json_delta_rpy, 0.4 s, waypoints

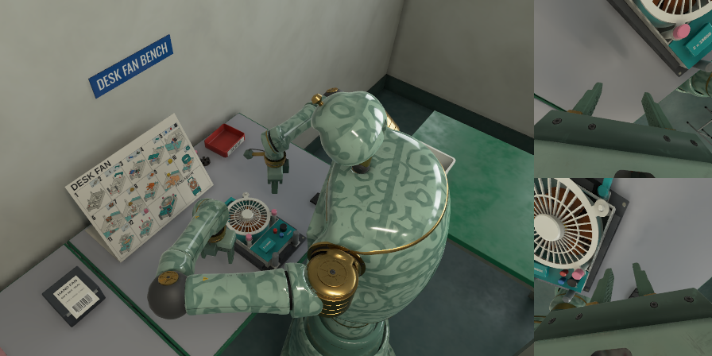R 338 -220 111, 0 -1 -100, 35 -94 1, 34. L 403 98 120, 0 0 -100, -99 -13 0, 70. Base. Camera 43 669 1231, 22 -61 -76, -94 -34 0

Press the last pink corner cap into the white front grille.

{"right": {"position": {"x": -0.2, "y": 0.0, "z": 0.0}, "rotation": {"roll": -0.1, "pitch": 0.0, "yaw": 0.0}}, "left": {"position": {"x": -43.4, "y": 87.3, "z": -5.2}, "rotation": {"roll": 0.3, "pitch": 0.2, "yaw": 14.4}}}
